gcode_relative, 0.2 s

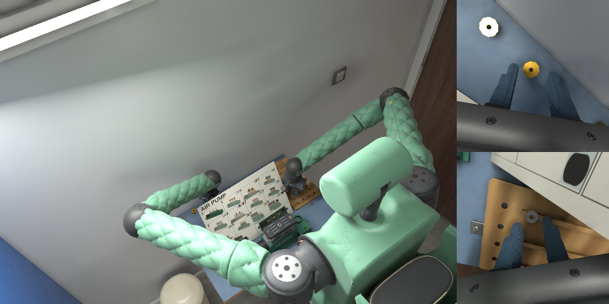R 584 -198 53, 0 1 -100, 87 50 1, 25. L 803 174 62, 24 13 -96, 50 -87 0, 37. Base. Camera -205 496 1636, 58 -28 -76, -53 -84 -10

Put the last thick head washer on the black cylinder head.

T1 G91 G1 X-0.9 Y-0.1 Z-10.9
